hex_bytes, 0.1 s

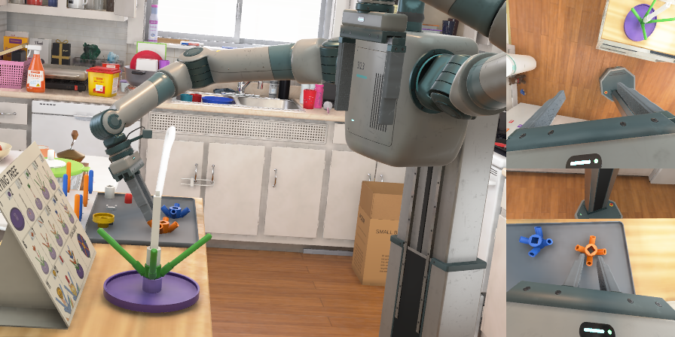R -218 583 1965, 49 87 -5, -10 0 -99, 31. L 203 176 1314, 0 100 0, -42 0 91, 128. Camera 1519, 2 22 98, 100 -9 0

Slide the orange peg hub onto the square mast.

7DF7FE833800800800C22800800800800800800000
